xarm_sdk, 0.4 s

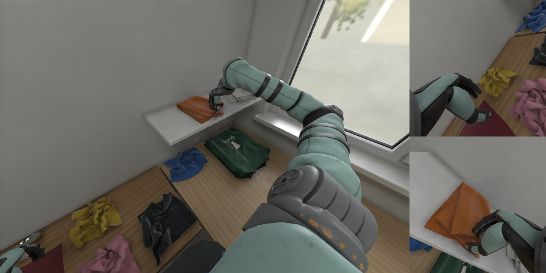R 443 -435 1233, 0 0 -100, 97 -24 0, 22, tips 13 22 105, 18 56 106, 3 56 106. L 373 241 1054, 0 0 -100, -98 20 0, 36, tips 13 -15 104, 17 -64 105, 3 -63 105. Base. Head -40 40. Camera 64 -55 1535, 58 -49 -65, -64 -77 1
right.set_servo_cartesian([443.0, -434.9, 1233.2, 179.8, 0.2, 76.1])
right.set_gripper_position(227)
right.move_thumb(12.7, 22.2, 105.0)
right.move_index(18.1, 56.3, 105.7)
right.move_middle(3.0, 56.4, 105.8)
left.set_servo_cartesian([372.7, 241.1, 1053.7, -179.9, 0.1, -101.8])
left.set_gripper_position(380)
left.move_thumb(12.9, -15.0, 104.0)
left.move_index(17.5, -63.8, 104.8)
left.move_middle(3.1, -63.5, 105.2)
base.move(0.0, 0.0, 0.0)
head.move(-40.0, 40.1)

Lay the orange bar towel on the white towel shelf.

right.set_servo_cartesian([447.2, -436.2, 1233.0, 179.8, 0.2, 76.1])
right.set_gripper_position(33)
right.move_thumb(12.8, 31.1, 104.4)
right.move_index(18.2, 46.4, 104.8)
right.move_middle(3.0, 46.0, 105.3)
left.set_servo_cartesian([372.7, 241.0, 1053.7, -179.9, 0.1, -101.8])
left.set_gripper_position(382)
left.move_thumb(13.0, -14.9, 104.0)
left.move_middle(3.0, -63.6, 105.2)
base.move(-0.1, 0.0, 0.0)
head.move(-39.9, 40.1)
